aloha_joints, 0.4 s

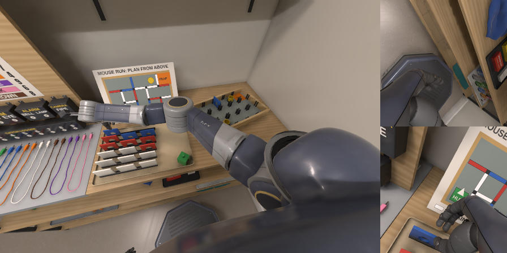R joints -22 79 -82 34 43 -66 83, 635 170 956, 5 19 -98, 97 -25 0, 17, tips 15 31 125, 24 63 126, 6 63 126, -10 40 66, -22 39 60. L joints 1 -24 61 66 54 -98 -2, 98 252 685, 6 -99 -14, -40 -15 90, 96, tips 15 12 123, 21 -106 124, 4 -106 125, -13 -107 122, -28 -104 102. Torso joints 612. Base. Head -25 52. Camera 100 -29 1466, 55 -26 -79, -42 -91 0
[0.024, -0.423, 1.063, 1.149, 0.935, -1.703, -0.027, 1.00, 0.015, 0.012, 0.123, 0.021, -0.106, 0.124, 0.004, -0.106, 0.125, -0.013, -0.107, 0.122, -0.028, -0.104, 0.102, -0.390, 1.387, -1.427, 0.597, 0.752, -1.158, 1.452, 0.17, 0.015, 0.031, 0.125, 0.024, 0.063, 0.126, 0.006, 0.063, 0.126, -0.010, 0.040, 0.066, -0.022, 0.039, 0.060, 0.612, 0.000, 0.000, 0.000, -0.435, 0.913]

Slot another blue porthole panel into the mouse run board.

[0.025, -0.423, 1.063, 1.149, 0.936, -1.704, -0.027, 1.00, 0.015, 0.012, 0.123, 0.021, -0.106, 0.124, 0.004, -0.106, 0.125, -0.013, -0.107, 0.122, -0.028, -0.104, 0.102, -0.447, 1.372, -1.418, 0.506, 0.757, -1.084, 1.416, 0.17, 0.015, 0.031, 0.125, 0.024, 0.062, 0.126, 0.006, 0.063, 0.126, -0.010, 0.040, 0.065, -0.021, 0.039, 0.060, 0.612, 0.000, 0.000, 0.000, -0.434, 0.913]
